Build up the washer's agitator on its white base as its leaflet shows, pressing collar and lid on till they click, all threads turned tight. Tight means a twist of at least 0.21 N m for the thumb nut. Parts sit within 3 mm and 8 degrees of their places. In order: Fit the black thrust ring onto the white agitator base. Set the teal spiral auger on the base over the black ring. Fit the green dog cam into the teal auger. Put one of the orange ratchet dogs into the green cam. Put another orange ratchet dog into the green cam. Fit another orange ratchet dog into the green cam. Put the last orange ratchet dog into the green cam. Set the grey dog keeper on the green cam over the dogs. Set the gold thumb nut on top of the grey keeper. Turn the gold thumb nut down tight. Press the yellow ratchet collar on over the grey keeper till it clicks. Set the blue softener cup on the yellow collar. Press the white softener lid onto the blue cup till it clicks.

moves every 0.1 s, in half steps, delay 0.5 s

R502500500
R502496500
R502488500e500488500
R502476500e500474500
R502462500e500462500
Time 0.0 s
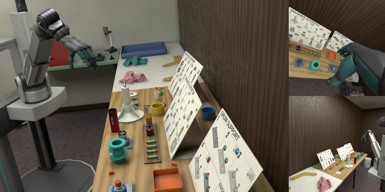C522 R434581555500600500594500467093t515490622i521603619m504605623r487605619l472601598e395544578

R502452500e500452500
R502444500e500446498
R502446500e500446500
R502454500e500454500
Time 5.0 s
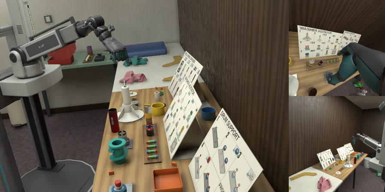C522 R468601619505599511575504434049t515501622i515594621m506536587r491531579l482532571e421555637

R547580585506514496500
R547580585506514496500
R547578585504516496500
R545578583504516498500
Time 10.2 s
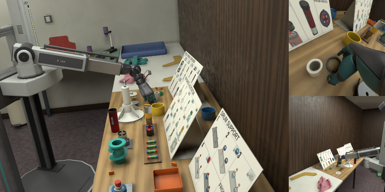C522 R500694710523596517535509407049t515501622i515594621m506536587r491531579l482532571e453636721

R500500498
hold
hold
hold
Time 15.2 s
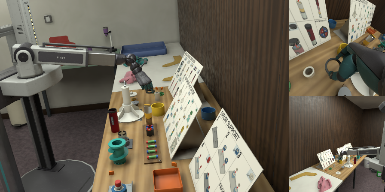C522 R496670704519596521549509413026t515513622i516575623m507532571r492528565l483531557e446615711

R453422431500446500500
R455426435500450500500
R461434440500454500500
R465446446500458502500
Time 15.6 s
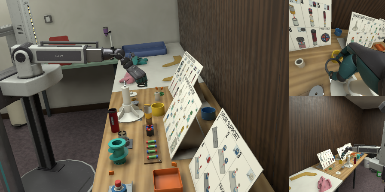C522 R485653690510596527578509438026t515513622i515575623m507532571r492528565l483531557e432601691

R469466454500464502500
R482496470500476502500
R494520486
R500522494
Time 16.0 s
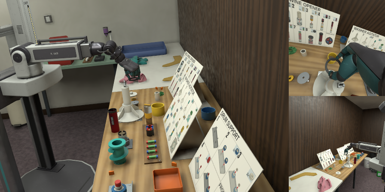C522 R475637677500596529596508472026t516514622i515575623m507532570r492529564l483531557e423588671

hold
hold
hold
R486508508506498502500
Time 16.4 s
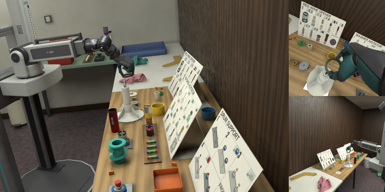C522 R468629668493596528600508497026t516514622i515575623m507532570r492529564l483531557e420582658

R472520516510498504500
R474534514508500504500
R486546508
R494548504502500502500
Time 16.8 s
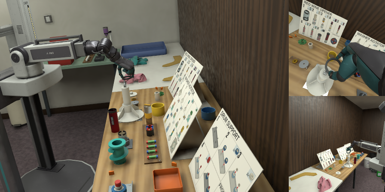C522 R468632667492596528600509497026t516514622i515575623m507532570r492529564l483531557e421584658

R500544500
R500534498
R500526498
R500520498
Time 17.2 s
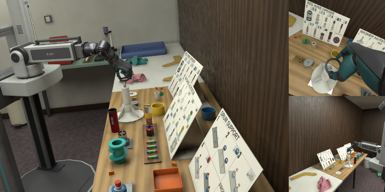C522 R464636670490594532599511498026t516514622i515575623m507532570r492529564l483531557e418587658

R502520498502500500500
R502516496510502500500
R502512494518502500500
R500510492528502500500
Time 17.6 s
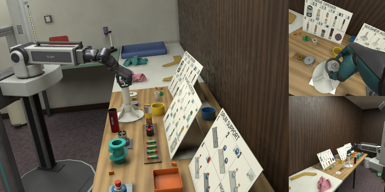C522 R463645671490594533599512499026t516514622i515575623m507532570r492529564l483531557e417595658

R500512492534504500500
R500514492534504498500t499511498
R502520494530504498500
R502534496518502500500
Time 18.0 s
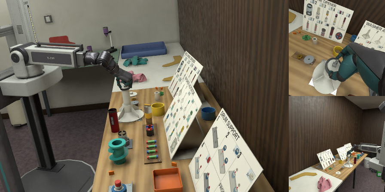C522 R463649671490593536599512498026t516514622i515575623m507532570r492529564l483531557e417598657

R502548498
R502554498t497511498i502489499
R502554498
R502554498500500500500
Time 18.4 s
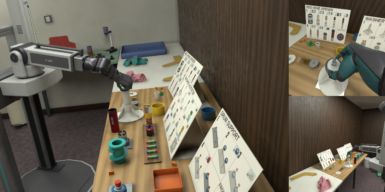C522 R463651670491583555599511499025t518514622i515576623m507532570r492529564l483531557e417604649

R502552498
R502548498
R502540498
R502534498
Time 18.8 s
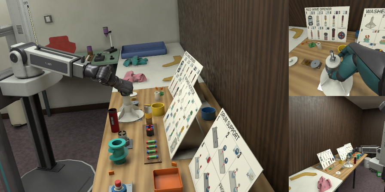C522 R463659670492578562599511499025t518514622i515575623m507532570r492529564l483531557e417613646

R502526500
R502516500
R502508498
Rt496511498
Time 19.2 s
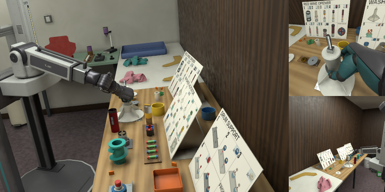C522 R463669670492578562599511499025t518514622i516575623m507532570r492529564l483531557e418621646

hold
R502500498500500500500
hold
hold
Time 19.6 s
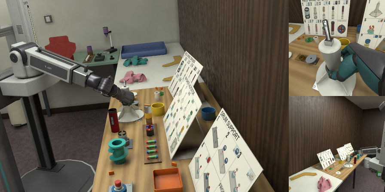C522 R463674670492578562599511499025t518514622i516575623m507532570r492529564l483531557e418625646

R502502498
R502500498
hold
hold
hold
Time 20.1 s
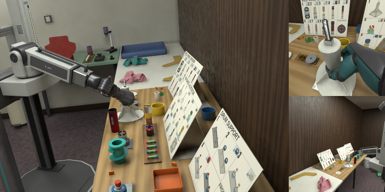C522 R463674670492578562599511498025t517514622i516575623m507532570r492529564l483531557e418625646

Ri501490499
Rt498505499i500495500r500500499
Rt500499500i500501500r500500499
Rr499500500
Rt500499500r499500500
Ri500501500r500500499
Rt499499500i500502500r500500499
Rt499495499i500506500m500500502r500500501l500500501
Rt498491499i500510499m500501508r500501507l500500506
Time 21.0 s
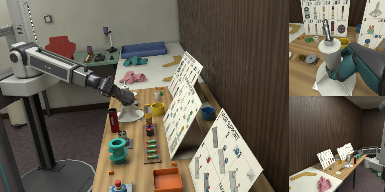C522 R463673670492578562599511498027t518513622i515577623m507532570r492529565l483531557e418625646

Ri500510499m500502509r500501506l500499507
Rt499497500m499502509l500501508
Rt499501501m499503508r499501503
Rm499502507r499501503l500501503
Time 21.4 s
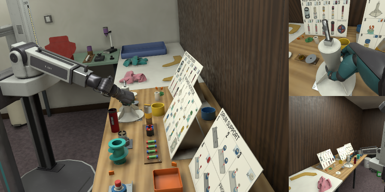C522 R463674670492578562599511499029t518511622i515578623m507532570r492529565l483531557e418625646

Ri500501500r499501503l500501502
Rt500501500r500501503l500501502
Rr500501503l500501502
Rm500500501l500501502
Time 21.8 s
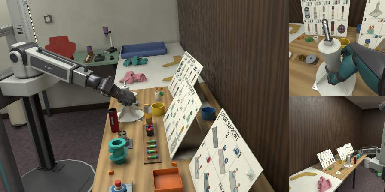C522 R463674670492578562599511499043t516503622i515589622m506534580r492530572l482530564e418625646

Rr500500502l500501503
hold
hold
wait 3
R500490498
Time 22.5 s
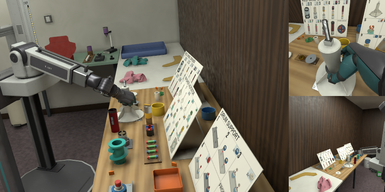C522 R463674670492578562599511499043t515505622i515590622m506536587r491531578l482532569e418625646

R500472500
R500446500
R500422500
R502406498
R502400498
R502402498
R500402500
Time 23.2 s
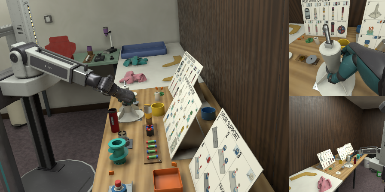C522 R463671670492578562599511498043t515505622i515590622m506536587r492531579l482533570e418623646

R500416500
R502438500
R502464498
R502484498
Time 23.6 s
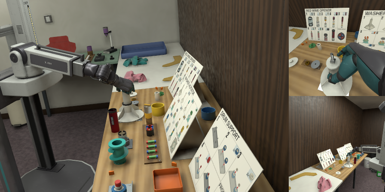C522 R463652670492579561599511498043t515505622i515590622m506536587r492531579l482533570e417608647

hold
hold
hold
hold
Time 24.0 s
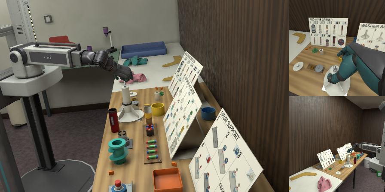C522 R463635670492579561599511498043t515505622i515590622m506536587r492531579l482533570e417593647

hold
Rt500498500i501502500m500503505
Rt500493500i504507499m499516522
Rt500488500i506511498m499537533
Rt500487500i506511498m500557529
Ri505507498m501547515
Rm501531502
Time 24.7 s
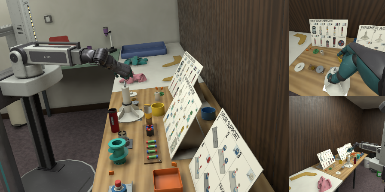C522 R463633670492578562599511499043t515505622i515590622m506536587r492531579l482533570e417592647

Rm501515499
hold
R500502494t500502500i500498501m501500500
R500504476496506500500i500499500m500498500r500500499
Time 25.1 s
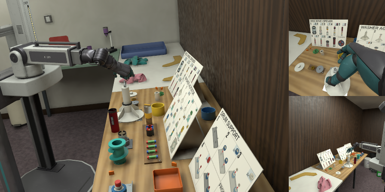C522 R463633670492578562599511499077t515494623i521601620m505571620r492531579l482533570e417592647

R497506454492510498500t500507501i500497501m500496501r500499497l501499499
R493510430490516498500t500500499i500499500m500499500r500500499l500500501
R493514410486522500500t500499500
R493518394482524500500t500503501i500498501m500497500r500500499l501500500
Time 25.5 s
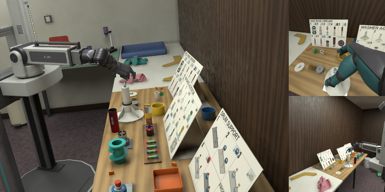C522 R463633670492578562599511499093t515490622i524604619m506604623r492531579l482533570e417592647

R493518388480526500500t500501500i500501500m500501500r499500500l500500501
R491520384480528502500t500500499i500502500m499500500
R491520384480528504500t500503500i500499500m500498500r500500499l501500500
R493520384480528504500t500510501i500496501m500495500r501499496l502499496
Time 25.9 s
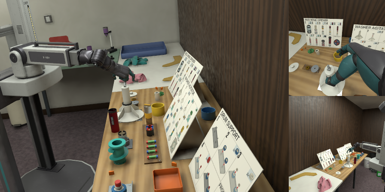C522 R463634662497581559599510491091t515495623i524601620m506601623r492531577l482532569e414592642

R493520384480528504500t500501500i500501500m501500500r501500500l501500500
R493520384480528506500t499496499i500501500m500503500r500500501l500501502
R493520384480530508500l500501502
R495518386480530508500l500501501
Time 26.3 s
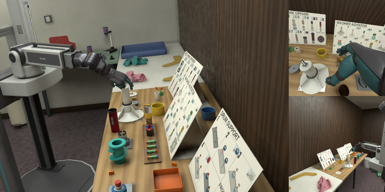C522 R461638638507588547595508472092t515495623i524602620m506601623r491531578l481532570e409593632

R495518386480528508500t500499500i500499500
R495520384480528510500
R495520384482530510500
R495520384482530512500
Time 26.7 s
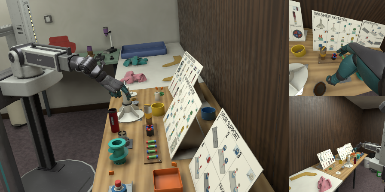C522 R459643613511593534588506452088t515498623i524601620m507599623r492531577l482532569e408594622

R495520386482528512500
R497526386484528512500i500499501
R497536396486528512500
R499556418488522510500i500501500
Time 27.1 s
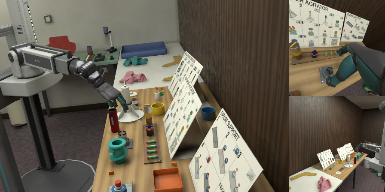C522 R458647589511598519576504435091t515494622i524600620m506601623r491531578l482532570e410596611

R499570448492514508500i500501500
R500564476
R502544494
R502522500
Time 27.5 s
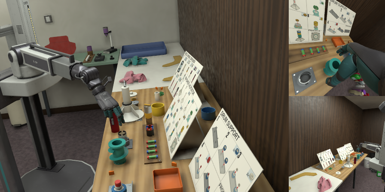C522 R456651564505600507560502420091t515494622i524600620m506601623r491531578l482532570e416599598

R500508500498500500500
hold
R502500500
hold
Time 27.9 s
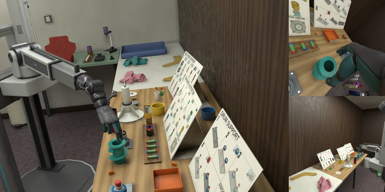C522 R456664552500600501551501414092t515494622i524600620m506601623r491531578l482532570e421610590

hold
hold
R502502502
hold
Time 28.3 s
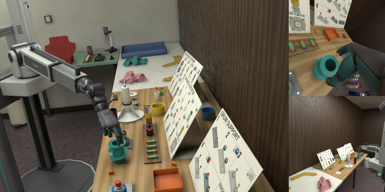C522 R455667552500600500551500414092t515494622i524600620m506601623r491531578l482532570e421612591

hold
R502502500
R504514502
R506528506
R504532504
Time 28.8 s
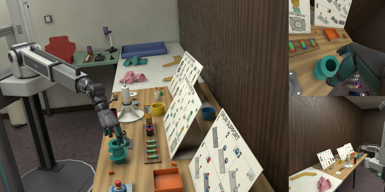C522 R456667552500600500551500414092t515494622i524600620m506601623r491531578l482532570e421612591

R502528502
R500516500
hold
hold
Rt500503500i500497501m500497500
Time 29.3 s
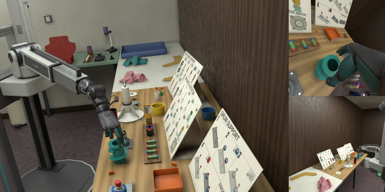C522 R456670553500600500551500414092t515494622i524600620m506601623r491531578l482532570e422615592

Rt500504500i500496501m500496500
Rt500504500i500496501m500496500
Rt500504500i500496501m500496500
Rt500504500i500499501m500496500
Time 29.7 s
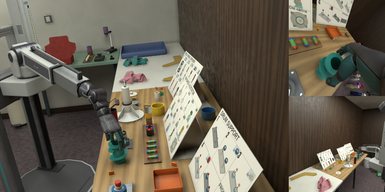C522 R456674553500600500551500414091t515494622i524600620m506601623r491531578l482532570e422618592

Rt500504500i500498501m500496500
Rt500504500i500497501m500496500
Rt500504500i500496501m500496500
Rt500499500i500499500m501500500
Rt500514500i499494501m500493500r500499498l501500499
Rt501530498i499487502m500486499r500499496l501499496
Rt502540493i499481501m499480497l502499496
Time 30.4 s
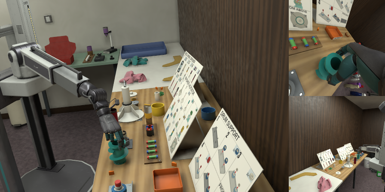C522 R456674553500600500551500414078t515501622i524594622m506594623r491531578l482532570e422618592

Rr500499496l502499496
Rt503540492i498480501m500479497r500499496l502500496
Rr500499496l501499496
Rr500499496l501499496
Rr500499496l500499496
R502488500
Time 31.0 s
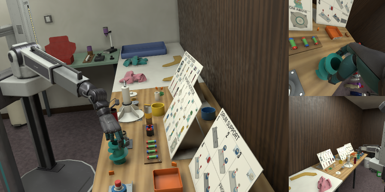C522 R456674553500600500551500414073t515504622i524592622m506592623r492530575l482532567e422618592

R502466500r500499496l500500498
R502436504r500499496l500501498
R500410516
R501404542500502500500
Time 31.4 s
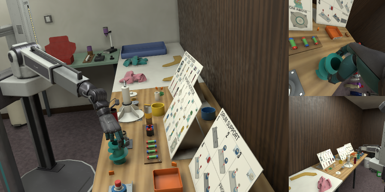C522 R456674553500600500551500414072t515504622i524591622m506591623r492529571l484531562e422618592

R503420576500504500500r500501497
R505436602500504500500
R503444610500506500500
R503448612502506502500
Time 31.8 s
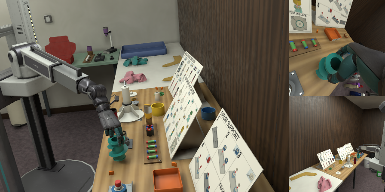C522 R457667553500600500551500414072t515505623i524591622m506591623r492528567l483530558e422612592

R505448614502504502500
R505450614502504500500
R503448614502506500500
R503450614
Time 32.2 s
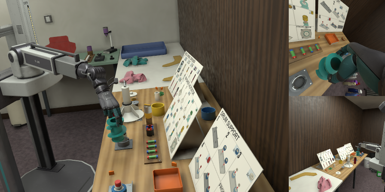C522 R457649567500600500549500413072t515505623i524591622m506591623r492528565l483531557e421597606

R505450612502504502500
R505448612502506502500
R505448612502506500500
R503450612502504500500
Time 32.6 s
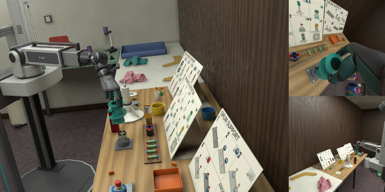C522 R457638591500600500545500411072t515505623i524591622m506591623r492528565l483531557e420588627

R505450614502504500500
R505448614502504502500
R505448612502504502500
R505452608502506502500
